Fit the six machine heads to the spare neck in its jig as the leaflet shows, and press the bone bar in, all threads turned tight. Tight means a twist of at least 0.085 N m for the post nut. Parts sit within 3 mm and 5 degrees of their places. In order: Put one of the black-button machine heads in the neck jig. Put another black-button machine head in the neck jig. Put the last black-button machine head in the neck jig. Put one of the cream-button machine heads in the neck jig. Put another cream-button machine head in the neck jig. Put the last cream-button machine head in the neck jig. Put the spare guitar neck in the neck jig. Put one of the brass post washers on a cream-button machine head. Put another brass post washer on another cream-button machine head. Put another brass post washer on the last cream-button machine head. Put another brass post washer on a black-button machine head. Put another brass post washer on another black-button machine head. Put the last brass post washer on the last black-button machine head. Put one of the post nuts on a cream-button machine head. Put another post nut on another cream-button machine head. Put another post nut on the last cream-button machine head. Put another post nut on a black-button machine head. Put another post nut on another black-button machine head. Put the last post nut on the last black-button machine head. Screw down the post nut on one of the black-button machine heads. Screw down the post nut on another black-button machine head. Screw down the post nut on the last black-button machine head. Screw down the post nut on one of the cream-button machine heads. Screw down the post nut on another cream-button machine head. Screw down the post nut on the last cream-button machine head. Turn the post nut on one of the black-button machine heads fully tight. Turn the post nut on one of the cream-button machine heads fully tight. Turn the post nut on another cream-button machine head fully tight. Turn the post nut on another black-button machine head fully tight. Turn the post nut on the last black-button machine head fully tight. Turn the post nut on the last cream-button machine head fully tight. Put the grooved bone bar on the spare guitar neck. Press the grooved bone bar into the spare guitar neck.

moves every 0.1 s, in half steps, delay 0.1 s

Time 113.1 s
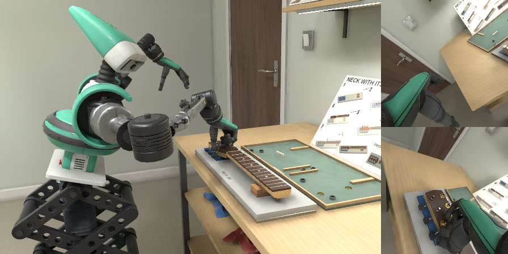C514 R528595538500600500565500576011t518529607i517565608m507543573r490541564l479539559e481554442 L484551633500600501404500473096t515512623i521394624m504394625r487393622l472396602e415548682

R502464498r500499501e500484500
R507454495502502500500r500499501
R520458485502504500500t500498500i500502499
R540476469500508500500
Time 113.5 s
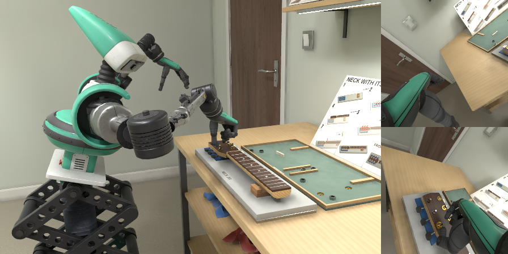C514 R529587538500600501565499576011t518529606i517566608m507543574r490540566l479539560e481551442 L484551633500600501404500473096t515512623i521394624m504394625r487393622l472396602e415547682

R566492449500512500500
R588498433500516500500
R601502423500518500500
R607504418500520500500
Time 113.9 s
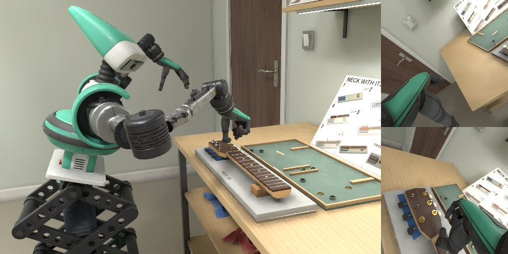C514 R543586527500600501572500570014t518527606i517567607m507543574r490540566l479539560e479552441 L484551633500600501404500473096t515512623i521394624m504394625r487393622l472396602e415547682

R609508418500520498500
R609510418498520498500
R609514418498520498500
R609518418500520500500e529498521
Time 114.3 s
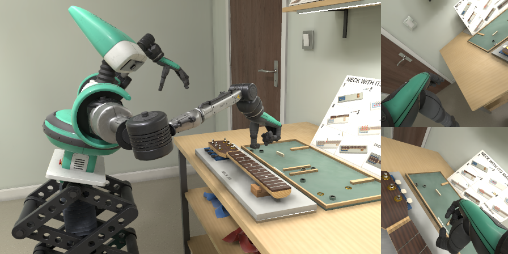C514 R562587512500600501579500561014t518527606i517567607m507543574r490540566l479539560e481552442 L484551632500600501404500473096t515512623i521394624m504394625r487393622l472396602e415547682

R609520418500520498500e531496524
R609520418500520498500
R607522418500520498500
R609520418500520498500
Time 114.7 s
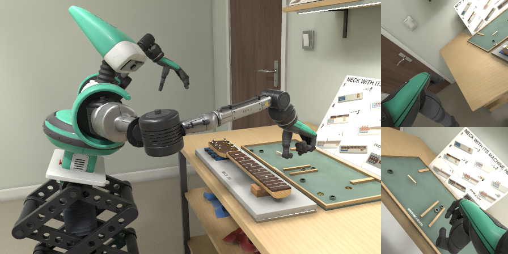C514 R583591496500600501587500549014t518527606i517567607m507543574r490540566l479539560e488552447 L484551632500600501404501473096t515512623i521394624m504394625r487393622l472396602e415547682

R605516422498520496500
R596512430498518498500
R578508444498514498500
R554504461498510498500
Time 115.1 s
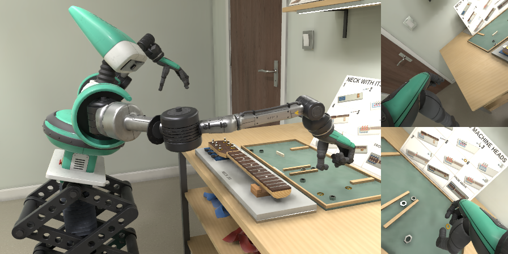C514 R603595479499600501593500538014t518527606i517567607m507543574r490540566l479539560e499553460 L484551632500600501404501473096t515512623i521394624m504394625r487393622l472396602e415547682

R531502478498506496500
hold
hold
hold
